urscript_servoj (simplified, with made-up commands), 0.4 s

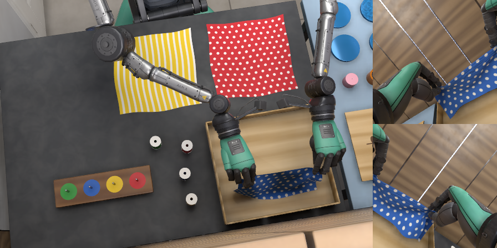R joints 81 1 -69 55 -12 -48 76, 792 50 126, 68 3 -74, 74 2 68, 0, tips 15 31 124, 24 45 124, 6 43 124, -10 43 56, -22 42 51. L joints 87 42 -80 67 14 -15 68, 809 240 122, 66 -11 -74, -73 13 -67, 0, tips 15 -34 124, 24 -45 124, 6 -43 124, -10 -43 56, -22 -41 51. Torso joints 179. Base. Camera 879 -151 1327, -23 7 -97, 26 97 1
right: servoj([1.4056, 0.0250, -1.1959, 0.9517, -0.2097, -0.8320, 1.3270])
right: rq_move(255)
right: set_thumb([0.015, 0.031, 0.124])
right: set_index([0.024, 0.045, 0.124])
right: set_middle([0.006, 0.043, 0.124])
right: set_ring([-0.010, 0.043, 0.056])
right: set_little([-0.022, 0.042, 0.051])
left: servoj([1.5098, 0.7413, -1.4024, 1.1692, 0.2361, -0.2650, 1.1907])
left: rq_move(255)
left: set_thumb([0.015, -0.034, 0.124])
left: set_index([0.024, -0.045, 0.124])
left: set_middle([0.006, -0.043, 0.124])
left: set_ring([-0.010, -0.043, 0.056])
left: set_little([-0.022, -0.041, 0.051])
set_torso([0.179])
set_base([0.000, 0.000, 0.0000])

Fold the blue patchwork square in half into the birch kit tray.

right: servoj([1.2709, 0.1365, -1.2292, 1.2415, -0.2144, -1.0012, 1.3346])
right: set_thumb([0.017, 0.050, 0.118])
right: set_index([0.020, 0.037, 0.120])
right: set_middle([0.005, 0.037, 0.120])
right: set_little([-0.021, 0.042, 0.051])
left: servoj([1.3544, 0.9061, -1.3404, 1.4394, 0.1455, -0.3576, 1.2477])
left: set_thumb([0.017, -0.052, 0.117])
left: set_index([0.020, -0.037, 0.120])
left: set_middle([0.005, -0.036, 0.119])
left: set_little([-0.021, -0.041, 0.052])
set_base([0.000, 0.000, 0.0001])
